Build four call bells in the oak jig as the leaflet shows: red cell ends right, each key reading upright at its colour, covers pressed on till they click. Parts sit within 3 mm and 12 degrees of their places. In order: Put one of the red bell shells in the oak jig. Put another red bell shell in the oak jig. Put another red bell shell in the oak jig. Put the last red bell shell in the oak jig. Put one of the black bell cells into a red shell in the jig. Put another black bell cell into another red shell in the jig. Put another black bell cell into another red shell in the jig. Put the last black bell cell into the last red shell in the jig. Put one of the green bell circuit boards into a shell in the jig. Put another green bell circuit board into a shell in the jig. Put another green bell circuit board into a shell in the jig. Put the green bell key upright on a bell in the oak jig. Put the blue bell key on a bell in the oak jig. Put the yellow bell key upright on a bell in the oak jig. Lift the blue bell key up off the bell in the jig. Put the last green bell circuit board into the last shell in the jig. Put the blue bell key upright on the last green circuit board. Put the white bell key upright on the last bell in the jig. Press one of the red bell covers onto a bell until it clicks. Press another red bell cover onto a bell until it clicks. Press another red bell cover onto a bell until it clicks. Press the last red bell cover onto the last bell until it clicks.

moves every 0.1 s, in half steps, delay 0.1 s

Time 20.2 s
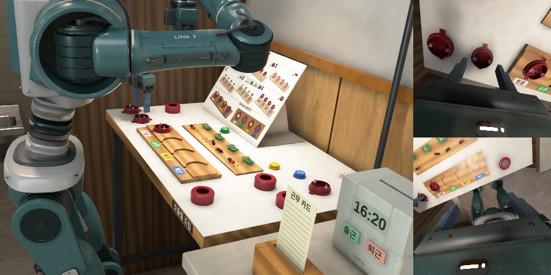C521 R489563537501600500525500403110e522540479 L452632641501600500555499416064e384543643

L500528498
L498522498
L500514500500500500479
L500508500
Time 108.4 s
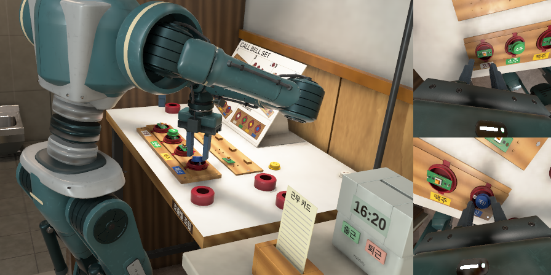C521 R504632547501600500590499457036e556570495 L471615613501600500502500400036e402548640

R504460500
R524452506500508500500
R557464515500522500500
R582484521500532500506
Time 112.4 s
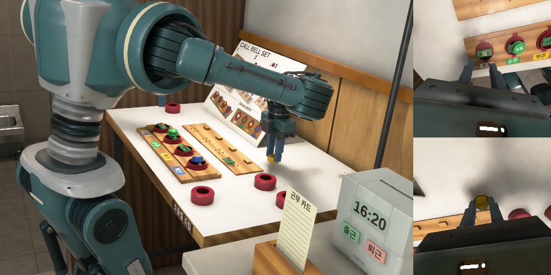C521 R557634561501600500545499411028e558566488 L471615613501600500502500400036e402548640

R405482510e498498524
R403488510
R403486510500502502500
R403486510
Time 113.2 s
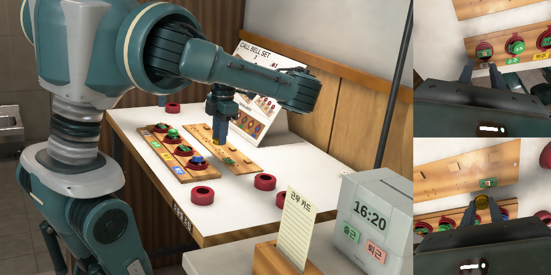C521 R516626566501600500544500410028e555568503 L471615613501600500502500400036e402548640

R413504509
R431512506
R449516506
R472512504
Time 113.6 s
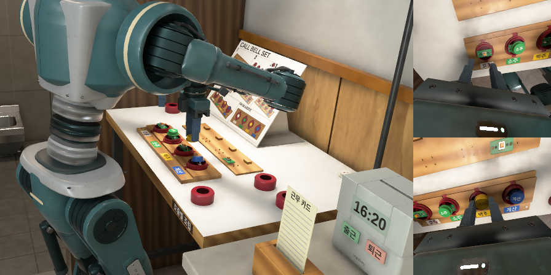C521 R498627568501600500544500410028e549571514 L471615613501600500502500400036e402548640

R488506501
hold
hold
hold
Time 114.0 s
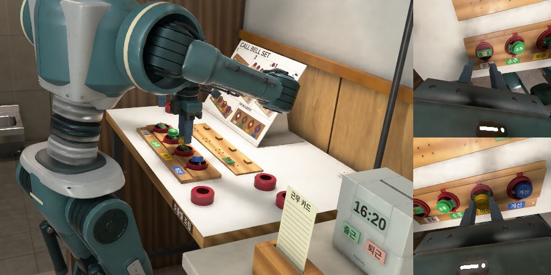C521 R494628568501600500544500410028e547573517 L471615613501600500502500400036e402548640

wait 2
R500510502500504500500
R498520502
R498516500
R500508500
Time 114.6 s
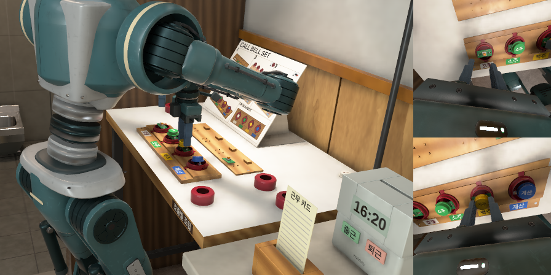C521 R494631568501600500543500410028e546574517 L471616613501600500502500400036e402548640

hold
hold
R500502500500502500515
R500502500500502500507
hold
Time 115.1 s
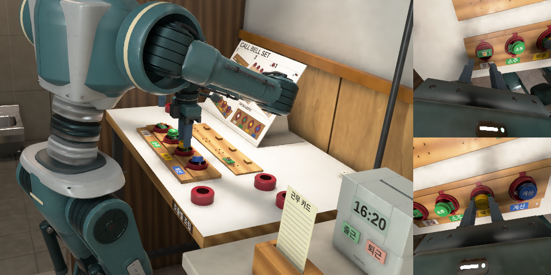C521 R494632568501600500542500409030e546574516 L471615613501600500502500400036e402548640

hold
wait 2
R502476500500498500500
R502452496498492500500
R510452483490470505500
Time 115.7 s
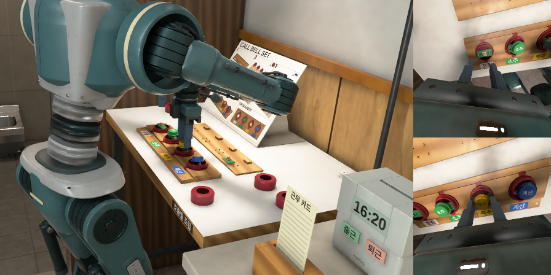C521 R494630568501600500542500409035e547574516 L471616613501600500502500400036e402548640

R517466465481448508506
R524482458479436514500
R524494456479434516500
R526502452480436518500
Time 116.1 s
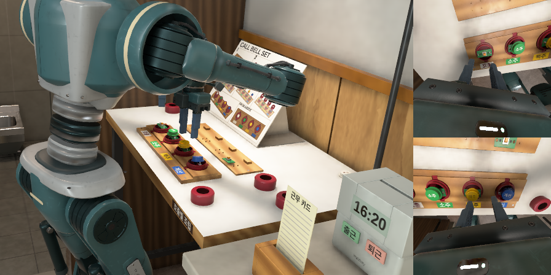C521 R497622562497599489570494429041e550568515 L471615613501600500502500400036e402548640

R529508448482442521500
R528516452489460515500
R526522460493480507500
R514516475
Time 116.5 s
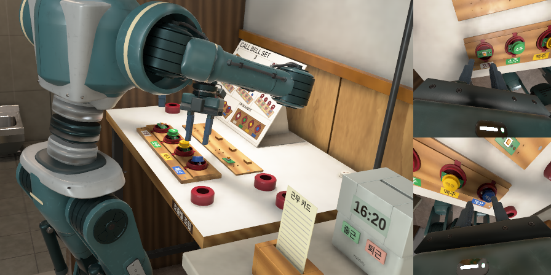C521 R503624552491596474593499463041e553567507 L471615613501600500502500400036e402548640

R507508491
R502502498
hold
hold
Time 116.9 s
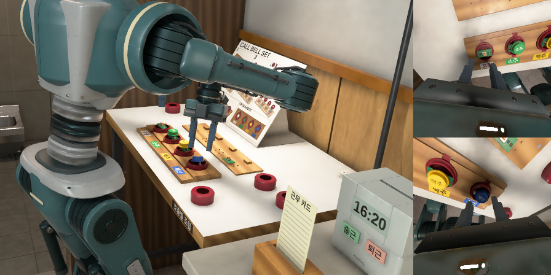C521 R505626548491596473594499465041e554568504 L471615613501600500502500400036e402548640

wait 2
R500502500498494498500
R498504500496486498500
R498506500494484497500
R498508500494484497500
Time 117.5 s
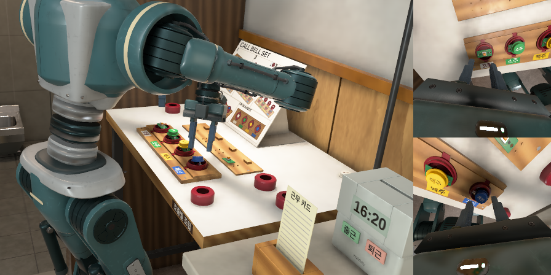C521 R505626548493595471595497470041e554568506 L471615613501600500502500400036e402548640

R498508500494484499500
R498508500494484499500
R498516496494488499500
R499524492
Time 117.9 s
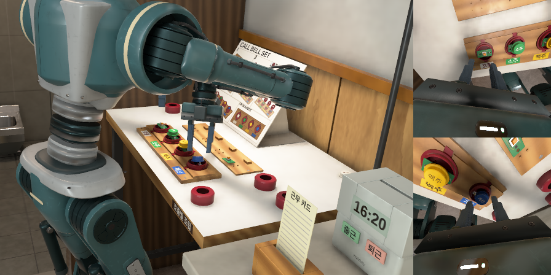C521 R504628548498594466598495482041e552568510 L471615613501600500502500400036e402548640

R499522490500498500500
R501516492500498500479
R500510496
hold
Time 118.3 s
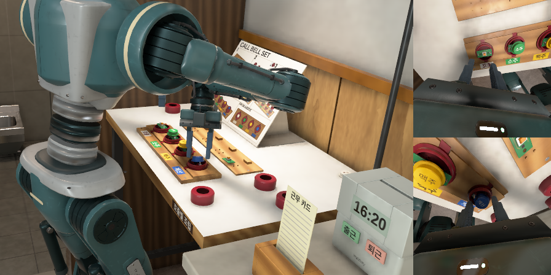C521 R504632546499593464599495485039e551570509 L471615613501600500502500400036e402548640

R500502500
hold
hold
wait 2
R500474500 L517504483498512500484
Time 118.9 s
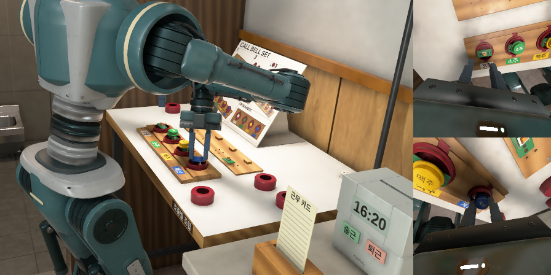C521 R504633546499593464599495485028e551570509 L471615613501600500502500400036e402548640

R504446496502500498500 L537508467496526498500
R526436478510500499500 L554512451496538498500
R550442456516500499500 L563514441496544496500
R567458442520500500500 L570516436497548494500
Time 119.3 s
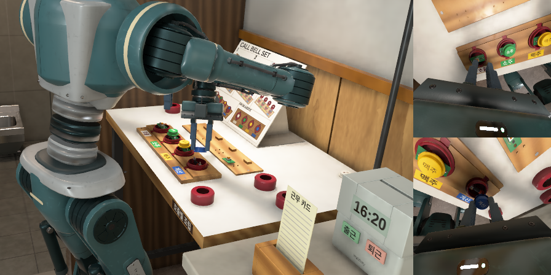C521 R505626546500594466599495485028e554566506 L476617608501600499489499401019e410550639

R576472436524500500500 L570516438497548494500e580512481
R578480432524500500500 L570516438497548494500e582508475
R578482432524500500500 L570514438497548492500
R580486431524500498500 L568514436497548492500
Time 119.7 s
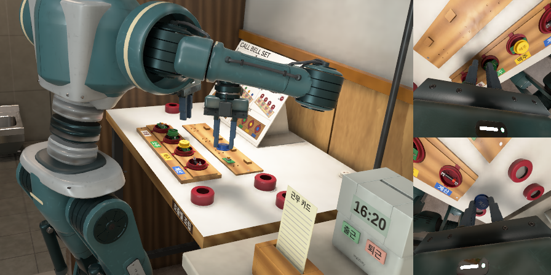C521 R522617531500599485599498485028e560558476 L493621593504600495451497413020e428553635

R576494434520500498500 L568514438497548492500
R561506445512500499500 L570516438497548492500
R546516460 L570516438497548490500
R528514476 L570518438499542490500e567510450
